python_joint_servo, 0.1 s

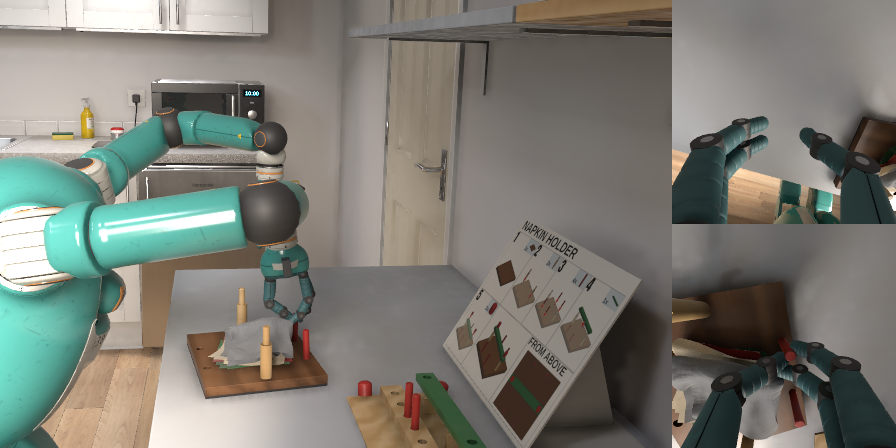R joints 125 43 -84 104 90 -77 89, 487 17 69, 15 7 -99, 99 -2 15, 0, tips 0 -3 142, 12 14 148, -12 -4 141. L joints 128 90 -88 112 -72 89 -26, 470 290 144, -1 0 -100, 26 -97 0, 34, tips 0 26 146, 12 -25 147, -12 -25 146. Torso joints 358. Base. Camera 295 -1336 559, 19 96 -22, 98 -19 3
right.servo_j([2.175, 0.757, -1.471, 1.815, 1.577, -1.350, 1.553])
right.gripper.move(0.000)
right.move_thumb(0.000, -0.003, 0.142)
right.move_index(0.012, 0.014, 0.148)
right.move_middle(-0.012, -0.004, 0.141)
left.servo_j([2.239, 1.566, -1.540, 1.954, -1.261, 1.550, -0.452])
left.gripper.move(0.034)
left.move_thumb(0.000, 0.026, 0.146)
left.move_index(0.012, -0.025, 0.147)
left.move_middle(-0.012, -0.025, 0.146)
torso.move(0.358)
base.move(0.000, 0.000, 0.000)

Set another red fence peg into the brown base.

right.servo_j([2.173, 0.750, -1.474, 1.804, 1.584, -1.355, 1.548])
right.move_thumb(0.000, 0.016, 0.129)
right.move_index(0.012, -0.013, 0.135)
right.move_middle(-0.012, -0.011, 0.136)
left.servo_j([2.239, 1.565, -1.540, 1.953, -1.260, 1.550, -0.453])
left.move_thumb(0.000, 0.026, 0.145)
